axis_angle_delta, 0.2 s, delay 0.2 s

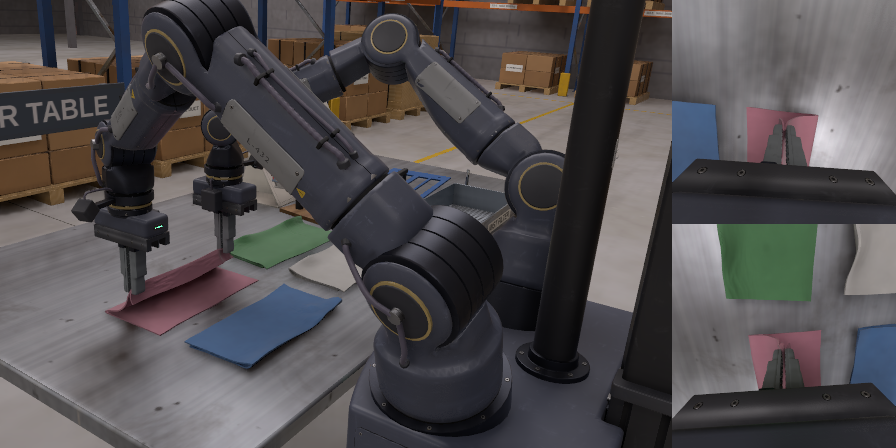R 582 -66 63, 0 0 -100, -100 -4 0, 4. L 572 151 64, 0 1 -100, 100 5 0, 5. Base. Camera -159 743 491, 50 -80 -33, -84 -54 5

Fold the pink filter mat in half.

right position: -1.5 0.0 -1.9; rotation: 0.07 0.74 -0.66 0.1; gripper: 0.0
left position: -1.6 0.0 -2.0; rotation: -0.10 0.99 -0.12 0.1; gripper: 0.6
base: 0.0 0.0 0.0
